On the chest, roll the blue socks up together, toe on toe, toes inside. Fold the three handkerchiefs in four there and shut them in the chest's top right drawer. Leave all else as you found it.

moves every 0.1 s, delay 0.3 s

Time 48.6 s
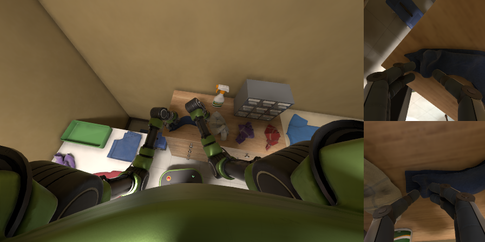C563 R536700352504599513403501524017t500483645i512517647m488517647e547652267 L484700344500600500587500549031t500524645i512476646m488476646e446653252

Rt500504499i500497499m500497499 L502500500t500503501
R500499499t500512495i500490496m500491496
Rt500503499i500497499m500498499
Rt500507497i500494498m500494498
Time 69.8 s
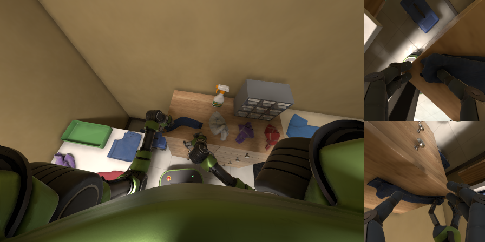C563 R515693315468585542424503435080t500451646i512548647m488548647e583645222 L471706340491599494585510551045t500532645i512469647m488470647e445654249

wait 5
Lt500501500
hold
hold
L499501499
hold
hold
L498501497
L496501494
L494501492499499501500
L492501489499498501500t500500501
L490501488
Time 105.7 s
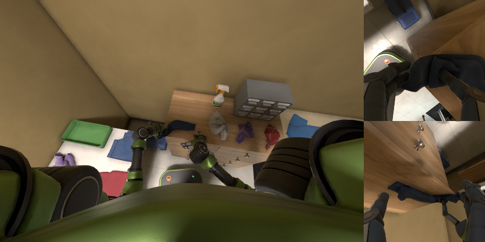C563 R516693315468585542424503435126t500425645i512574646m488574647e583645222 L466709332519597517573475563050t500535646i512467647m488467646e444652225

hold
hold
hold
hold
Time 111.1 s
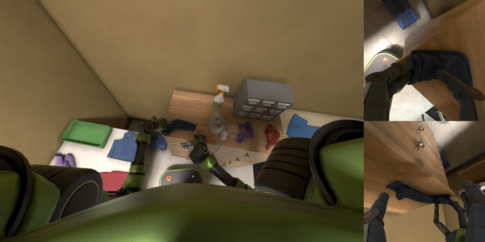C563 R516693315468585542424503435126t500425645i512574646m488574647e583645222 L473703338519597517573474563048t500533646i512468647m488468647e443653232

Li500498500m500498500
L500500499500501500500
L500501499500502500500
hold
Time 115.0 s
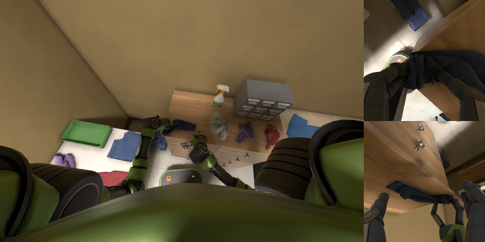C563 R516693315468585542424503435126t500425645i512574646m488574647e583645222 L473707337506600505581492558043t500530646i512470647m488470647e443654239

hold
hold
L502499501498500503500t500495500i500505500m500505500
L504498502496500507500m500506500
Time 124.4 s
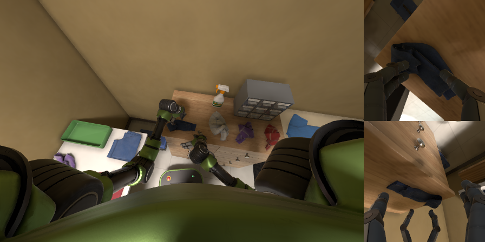C563 R515693315468585542424503435126t500425645i512574646m488574647e583645222 L492694351495600497586506551057t500538646i512463647m488463647e451651264

L481499484503500496500
L486499489
hold
L497499497
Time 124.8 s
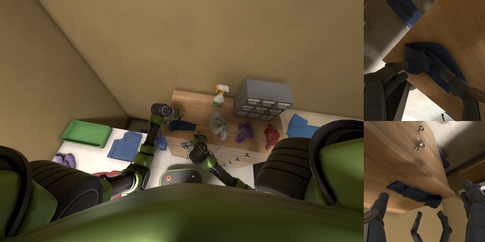C563 R515693315468585542424503435126t500425645i512574646m488574647e583645222 L485693346501600501586499551059t500539646i512462647m488462647e447653255

hold
L500500499
hold
hold
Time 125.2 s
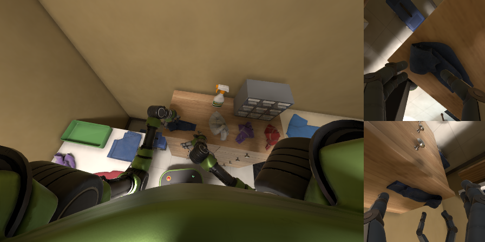C563 R516693315468585542424503435126t500425645i512574646m488574647e583645222 L483693344503600502586497551059t500539646i512462647m488462647e446653251

L497504497501501498500
L495508496502503497500
L493513495502504496500
L492515495503505496500
L493517496502504496500
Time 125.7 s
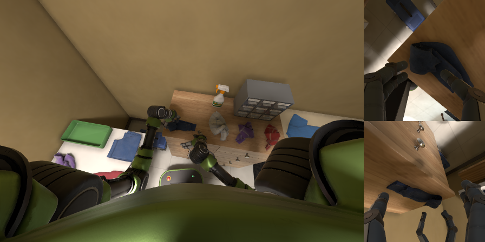C563 R515693315468585542424503435126t500425645i512574646m488574647e583645222 L483693344503600502586497551059t500539646i512462647m488462647e446653251

L496519497502504496500
L498519498502502496500
L499519499502501496500
L499518499502500497500
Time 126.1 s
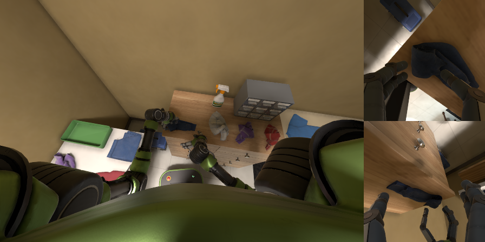C563 R516693315468585542424503435126t500425645i512574646m488574647e583645222 L481698343507600504588492547059t500539646i512462647m488462647e445654248

L500516499502500497500
L500511499
L500506499
hold
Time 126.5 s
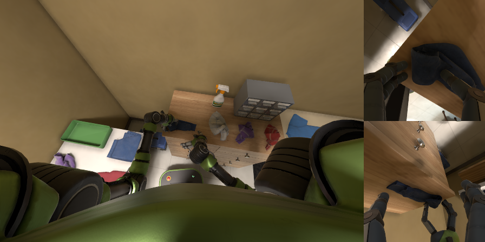C563 R515693315468585542424503435126t500425645i512574646m488574647e583645222 L480704343512599506588487545059t500539646i512462647m488462647e444654246

hold
hold
hold
hold
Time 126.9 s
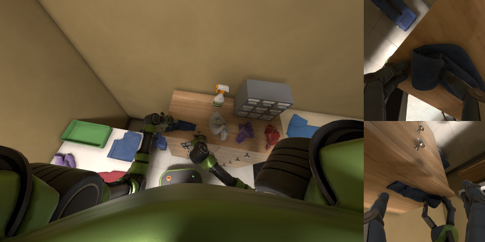C563 R515693315468585542424503435126t500425645i512574646m488574647e583645222 L480707343513599507588485545059t500539646i512462647m488462647e444654246

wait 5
Li500499499
hold
hold
hold
Li500500501
hold
hold
Li500501500
hold
hold
hold
Li500501500
hold
L499500499t500491500i500508500m500508500
L498500498500500501500t500488500i500512500m500512500
L497500498t500499500i500501500m500501500
L497500498t500493498i500506499m500506499
L496500497t500484495i500512497m500512497
L496500497t500476492i500519495m500519495
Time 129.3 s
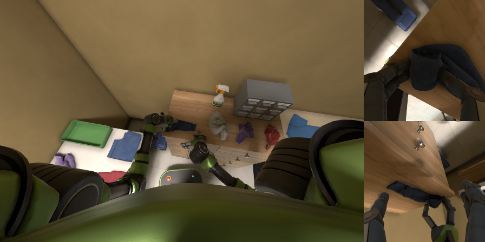C563 R515693315468585542424503435126t500425645i512574646m488574647e583645222 L480707343513599507588485545047t500532646i512468647m488468647e444654245

L496500497t500481493i500516496m500516496
L496500497t500490497i500510498m500510498
Lt500499502i500503501m500503501
L498500498500500499500t500503503i500500502m500500502
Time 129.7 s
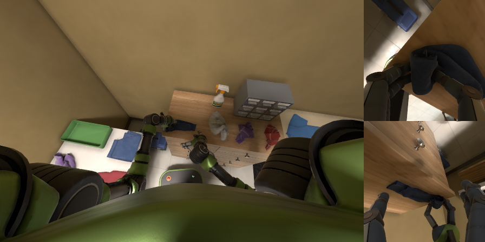C563 R515693315468585542424503435126t500425645i512574646m488574647e583645222 L479707342512599507588486545020t500517642i512479644m488480644e444654245

Lt500503503i500499502m500499502
L499500499t500503502m500499501
Lt500502502i500499501m500499501
Lt500502502
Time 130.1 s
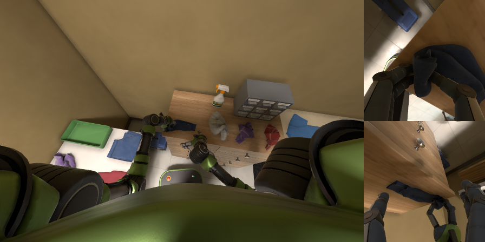C563 R516693315468585542424503435126t500425645i512574646m488574647e583645222 L478707341512599507588486545009t500512641i512486644m488486644e444654244

Lm500499501
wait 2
L501498500498501504500
L502498500496503508500
L503497501494504512500
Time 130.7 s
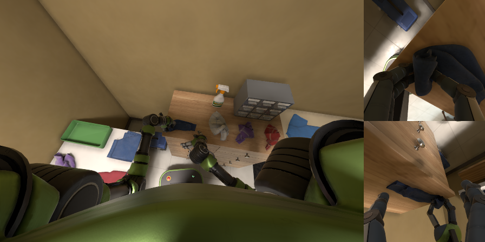C563 R516693315468585542424503435126t500425645i512574646m488574647e583645222 L478707341513599507588485545015t500516645i512484646m488483646e444654244

L503497501493504514500t500501500i500500501
L503497502493504516500
L503497501493504517500
L504497502492505518500
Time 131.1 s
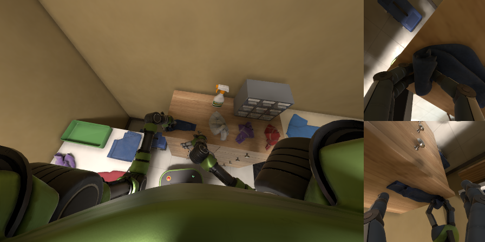C563 R516693315468585542424503435126t500425645i512574646m488574647e583645222 L478707342505600502590495543015t500516645i512484646m488483646e444654247

L505496501492505518500
L505496502492505519500
L505496502493505519500
L505496502493505520500
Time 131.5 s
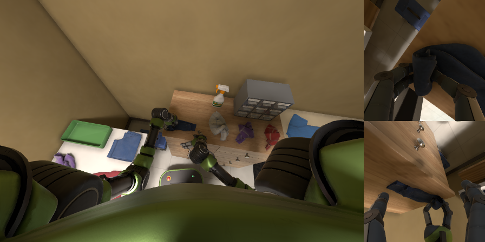C563 R515693315468585542424503435126t500425645i512574646m488574647e583645222 L479706342486599495591515538016t500517645i512484647m488483646e447653254

L505497501493505520500
L505497501493505520500
L505497501493505520500
L506497501494504519500
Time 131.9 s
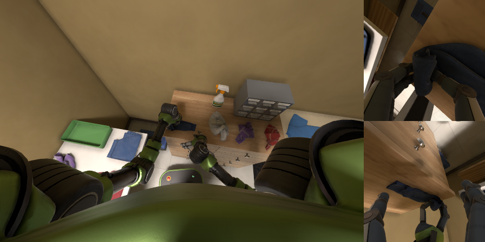C563 R515693315468585542424503435126t500425645i512574646m488574647e583645222 L480705343465593488588537531016t500517645i512484647m488483646e451651263

L506497501495504519500
L506498501495504518500
L505498501495505517500
L504498501496504516500
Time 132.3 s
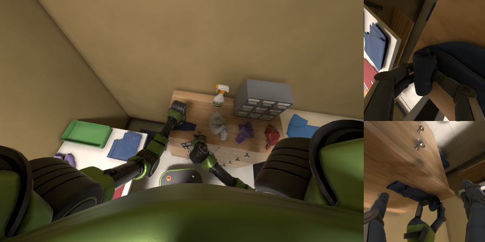C563 R515693315468585542424503435126t500425645i512574646m488574647e583645222 L481704343446582484579557524016t500517645i512484647m488483646e458648270

L504498500496504514500
L502499500498503510500
L501499500
hold
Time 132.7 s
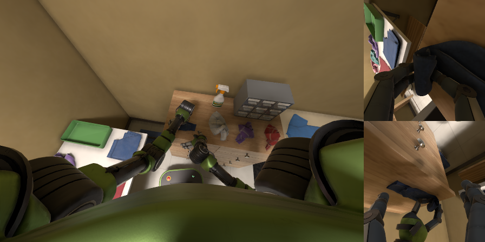C563 R515693315468585542424503435126t500425645i512574646m488574647e583645222 L482704344430570483568572517016t500517645i512484647m488483646e464645276

hold
L499499499500500500500
hold
hold
L501500499501500493500t500501500i500499500m500499500
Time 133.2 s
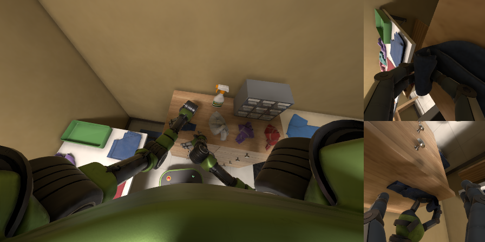C563 R515693315468585542424503435126t500425645i512574646m488574647e583645222 L483703344425564484563576514016t500517645i512484647m488483646e467643279

L502500499503500487500t500506501i500494500m500495501
L503499499504500481500t500511501i500490500m500490501
L502499499505500479500t500511500i500489500m500489500
L502498500505500479500
L502498500505499480500t500504500
